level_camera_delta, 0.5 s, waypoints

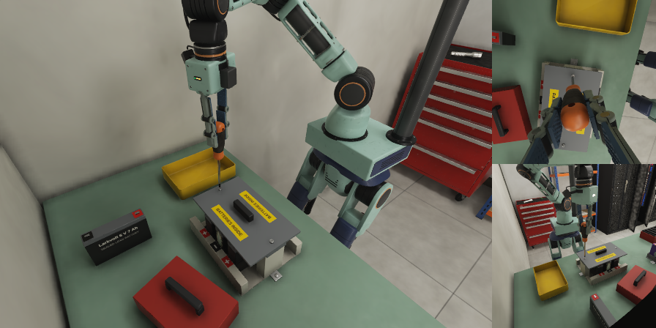R -69 340 565, 1 100 0, 50 -1 87, 31. Base. Camera 636, 0 61 80, 100 0 0

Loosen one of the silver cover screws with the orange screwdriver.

R495500496501637501469 B500500500
